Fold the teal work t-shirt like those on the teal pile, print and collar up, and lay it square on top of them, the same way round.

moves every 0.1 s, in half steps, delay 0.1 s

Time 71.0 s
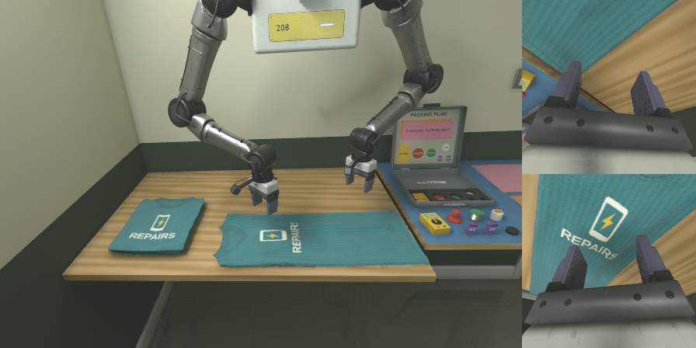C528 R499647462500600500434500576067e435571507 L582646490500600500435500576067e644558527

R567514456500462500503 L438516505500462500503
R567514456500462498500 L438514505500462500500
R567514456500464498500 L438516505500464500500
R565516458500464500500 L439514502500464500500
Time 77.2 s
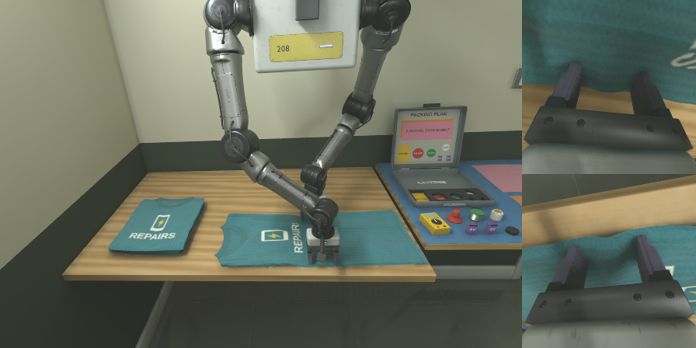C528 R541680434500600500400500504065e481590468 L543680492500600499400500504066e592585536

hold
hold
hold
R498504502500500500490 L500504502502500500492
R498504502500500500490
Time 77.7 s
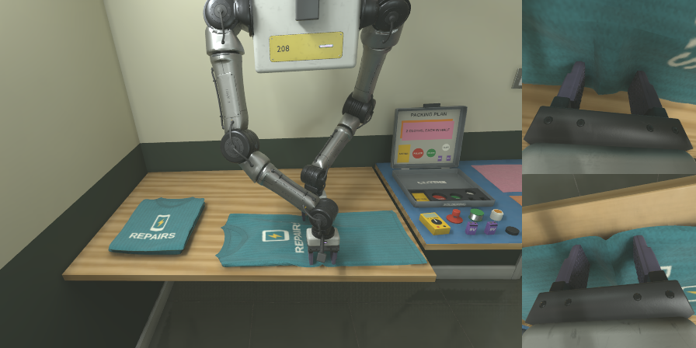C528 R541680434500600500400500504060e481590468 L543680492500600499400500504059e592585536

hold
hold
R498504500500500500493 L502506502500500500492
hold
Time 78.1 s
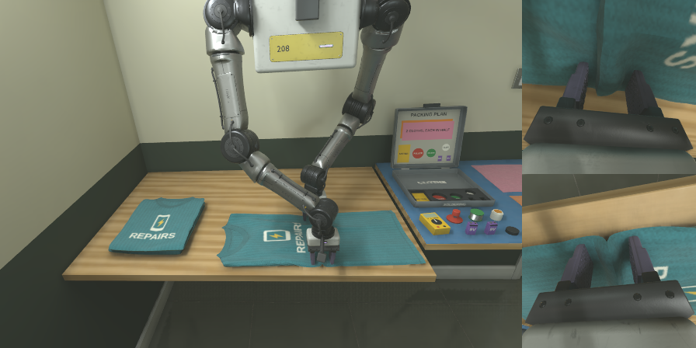C528 R541680434500600500400500504050e481590468 L543680492500600500400500504047e592585536

hold
R498504502500500500504
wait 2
R498504502500500500492 L502504502500500500490
L502504502500500500490
L502506502500500500490
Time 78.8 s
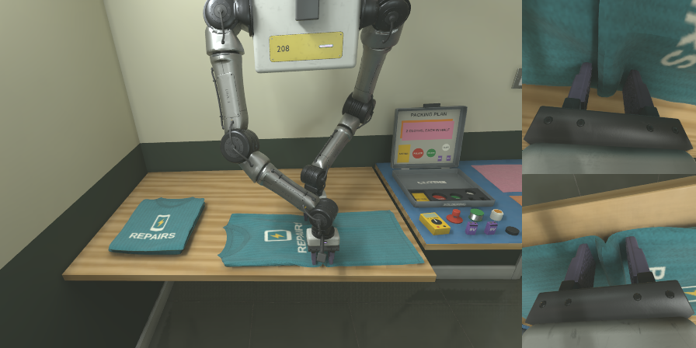C528 R541680434500600500400500504043e481590468 L543680492500600499400500504044e592585536

hold
L500504502500500500496
hold
hold
R498504500500500500491 L500506502502500500493
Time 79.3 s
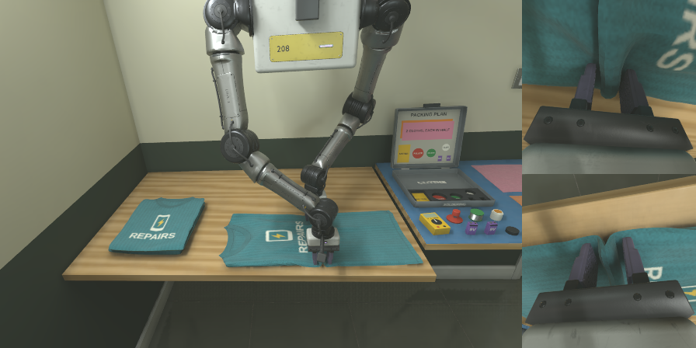C528 R541680434501600500400501504035e481590468 L543680492500600499400500504034e592585536

hold
hold
hold
hold
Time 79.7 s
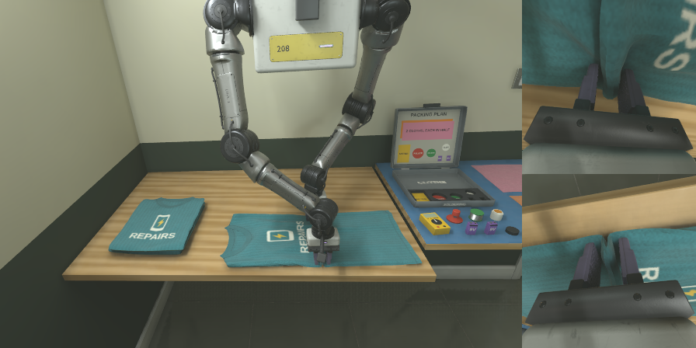C528 R541680434501600500400501504027e481590468 L543680492500600500400500504027e592585535

hold
R498504502500500502492 L502504502500500500490
L502504502500500500490
hold
hold
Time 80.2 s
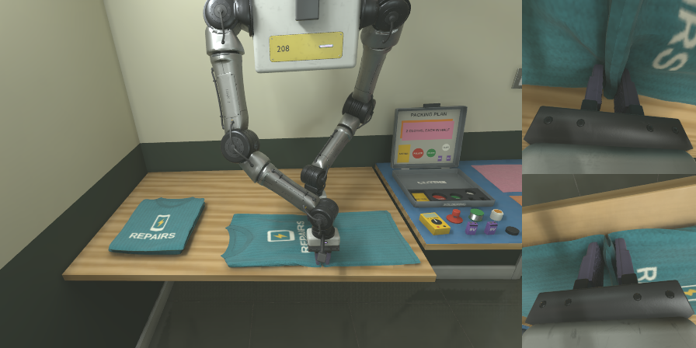C528 R541680434500600501400500504019e481590468 L543680492500600499400500504018e592585536

R498504502500500500492 L503506504500500500493
hold
hold
hold
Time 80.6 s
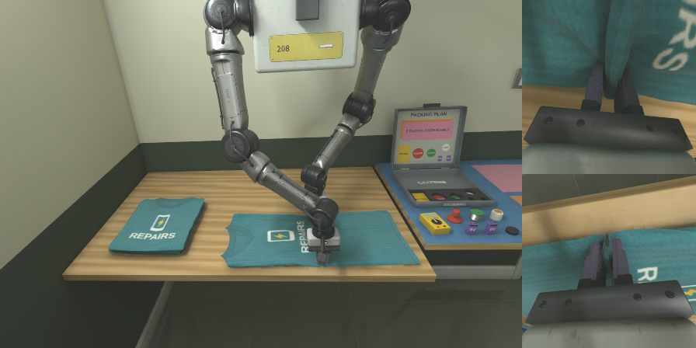C528 R541680434500600500400500504013e481590468 L543680492499600499400499504017e592585536

R496506503500500500494 L500506502502500500494
R496506503500500500494 L500506502502500500494
R495506503500500500495 L500506502500500500495
R495506503500500502495 L500506502500500500495
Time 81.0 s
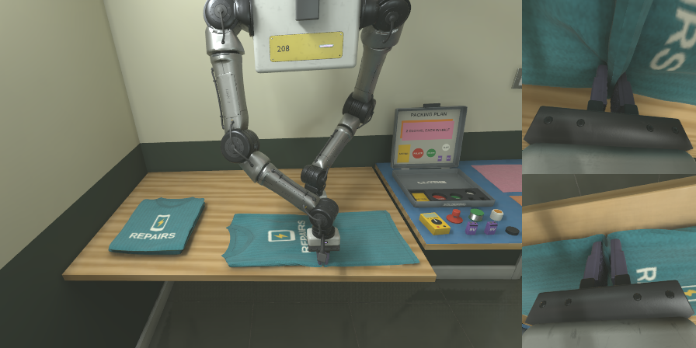C528 R541680434501600500400501504009e481590468 L543680492500600499400500504009e592585536

R495506503500500502495 L500506502500500500495
hold
hold
L499508504
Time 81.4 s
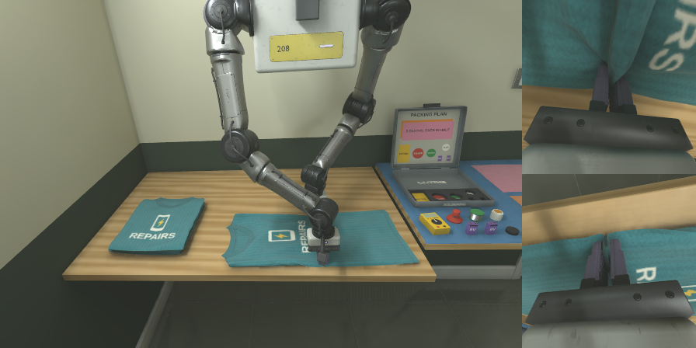C528 R541680434501600500400501503008e481590468 L543680492500600499400500504007e592585536

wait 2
R494504501 L499506504
R494496501e502492502 L499498504e501492496
R495484503e502478502 L499484504e501478496
R496468503e502462502 L499468504e500464498
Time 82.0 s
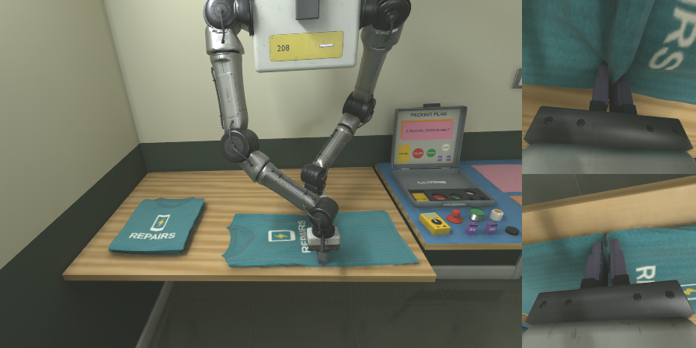C528 R541678434501600501400501504008e481589468 L543679492500600499400500504007e592584536

R498454500e496456501 L500452502e500456502
R500448500e494456501 L500446500e503454504
R500450500e494456501 L502448500e502454502
R500454500e498456500 L500454500e500456500
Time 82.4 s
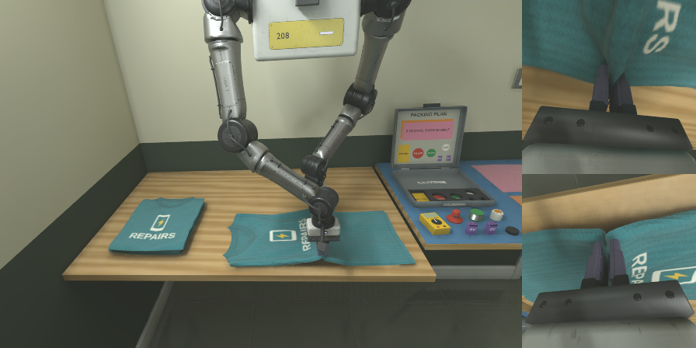C528 R541669434500600500400500503007e480582469 L543669492500600499400500504007e593576536

R500458500e500456500 L500458500e498458498
R500460500e500456500 L500460500e498458498
R500460500e502456500 L500460500e497458496
R500456500e500456500 L500456500e500456498
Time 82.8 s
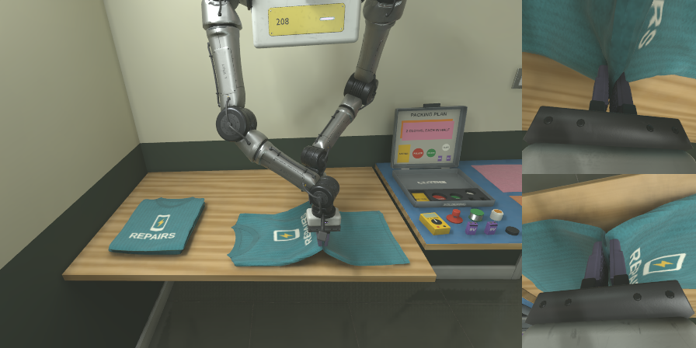C528 R541660434500600500400500504007e480573469 L543660492500600499400500504007e593567536

R500456500e500456500 L500456498e500456498
R500456500e498456500 L500456500e500456500
R500460500e502456500 L500462500e497458496
R500470500e510456500 L500470500e496460493
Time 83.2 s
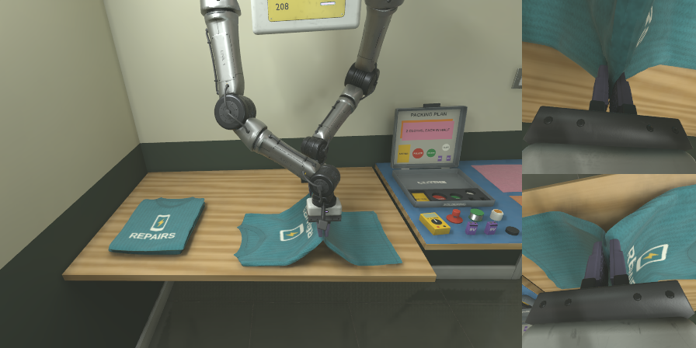C528 R541651434500600500400500503007e480563469 L543651492500600499400500504007e593558536

R500486500e508472500
L500496500
hold
hold
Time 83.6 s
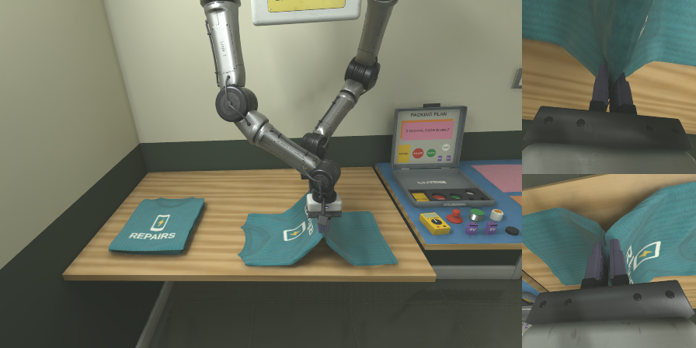C528 R541648434500600501400500504007e482558468 L543649492500600499400500504007e592553535

hold
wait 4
R500490500 L500490500
R498480500 L500480500
R498472500 L498472500
